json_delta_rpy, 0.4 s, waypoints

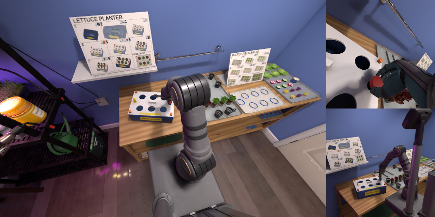R 497 -26 887, 0 0 -100, 79 -61 -1, 26, tips 13 19 104, 21 58 106, 5 59 105. Base. Head -13 55. Camera 10 142 1516, 56 -13 -82, -23 -97 0

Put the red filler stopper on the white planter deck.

{"arm": {"position": {"x": -0.1, "y": -0.4, "z": -16.6}, "grip": 0.15, "thumb": {"thumb_x": 0.9, "thumb_y": 13.4, "thumb_z": -2.9}, "index": {"index_x": -1.6, "index_y": -6.3, "index_z": -1.4}, "middle": {"middle_x": 0.3, "middle_y": -6.5, "middle_z": -1.9}}, "base": {"forward": -0.1, "left": 0.3, "turn_left": 0.0}}
